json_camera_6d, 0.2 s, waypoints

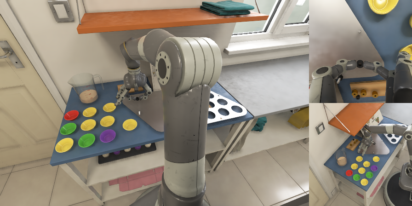R -97 -21 787, 0 73 68, -99 8 -9, 16, tips 0 -22 158, 30 112 168, 0 17 160, -30 111 168. Base. Head -31 42. Camera 1319, 0 -74 -67
{"arm": {"position": [-0.097, -0.021, 0.787], "rotation": [0.116, 0.676, -0.728, -0.993, 0.079, -0.085], "gripper": 0.016, "thumb": [0.000, -0.022, 0.158], "index": [0.030, 0.112, 0.168], "middle": [0.000, 0.017, 0.160], "ring": [-0.030, 0.111, 0.168]}, "base": [0.000, 0.000, 0.000], "head": [-0.542, 0.737]}

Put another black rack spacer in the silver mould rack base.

{"arm": {"position": [-0.086, 0.006, 0.757], "rotation": [-0.102, 0.670, -0.735, -0.995, -0.067, 0.076], "gripper": 0.001, "thumb": [0.000, -0.020, 0.157], "index": [0.030, 0.117, 0.163], "middle": [0.000, 0.015, 0.159], "ring": [-0.030, 0.110, 0.168]}, "base": [0.000, 0.000, 0.000], "head": [-0.540, 0.737]}
